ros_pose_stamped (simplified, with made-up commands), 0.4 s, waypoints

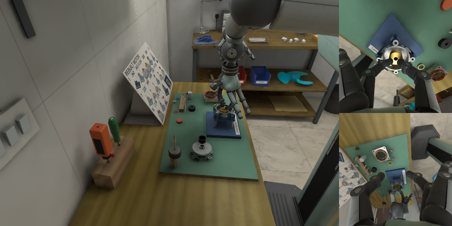R 419 -234 1080, 1 18 -98, -100 5 0, 48, tips 0 -34 145, 23 100 132, 0 32 146, -23 100 132. L 432 2 965, 0 0 -100, 70 -71 0, 8, tips 0 13 145, 23 -102 130, 0 -13 146, -23 -102 129. Base. Camera 489 771 1459, 19 -79 -58, -98 -20 -4
right_pose: {position: {x: 0.4195, y: -0.2339, z: 1.0801}, orientation: {x: -0.687, y: 0.721, z: 0.061, w: 0.065}}
right_gripper: {position: 0.0483}
right_thumb: {thumb_x: 0.0000, thumb_y: -0.0342, thumb_z: 0.1452}
right_index: {index_x: 0.0230, index_y: 0.0999, index_z: 0.1316}
right_middle: {middle_x: 0.0000, middle_y: 0.0318, middle_z: 0.1465}
right_ring: {ring_x: -0.0230, ring_y: 0.0999, ring_z: 0.1315}
left_pose: {position: {x: 0.4324, y: 0.0017, z: 0.9652}, orientation: {x: 0.925, y: 0.380, z: 0.002, w: 0.001}}
left_gripper: {position: 0.0080}
left_thumb: {thumb_x: 0.0000, thumb_y: 0.0128, thumb_z: 0.1447}
left_index: {index_x: 0.0230, index_y: -0.1023, index_z: 0.1295}
left_middle: {middle_x: 0.0000, middle_y: -0.0128, middle_z: 0.1464}
left_ring: {ring_x: -0.0230, ring_y: -0.1024, ring_z: 0.1294}
base: {forward: 0.0000, left: 0.0000, turn_left: 0.000}

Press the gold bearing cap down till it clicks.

right_pose: {position: {x: 0.4195, y: -0.2340, z: 1.0800}, orientation: {x: -0.688, y: 0.721, z: 0.061, w: 0.065}}
right_gripper: {position: 0.0484}
right_thumb: {thumb_x: 0.0000, thumb_y: -0.0340, thumb_z: 0.1453}
right_index: {index_x: 0.0230, index_y: 0.1039, index_z: 0.1277}
right_middle: {middle_x: 0.0000, middle_y: 0.0324, middle_z: 0.1465}
right_ring: {ring_x: -0.0230, ring_y: 0.1039, ring_z: 0.1277}
left_pose: {position: {x: 0.4325, y: 0.0024, z: 0.9622}, orientation: {x: 0.925, y: 0.379, z: 0.002, w: 0.001}}
left_gripper: {position: 0.0000}
left_thumb: {thumb_x: 0.0000, thumb_y: 0.0052, thumb_z: 0.1448}
left_index: {index_x: 0.0230, index_y: -0.1023, index_z: 0.1297}
left_middle: {middle_x: 0.0000, middle_y: -0.0050, middle_z: 0.1465}
left_ring: {ring_x: -0.0230, ring_y: -0.1017, ring_z: 0.1297}
base: {forward: -0.0001, left: 0.0000, turn_left: 0.000}
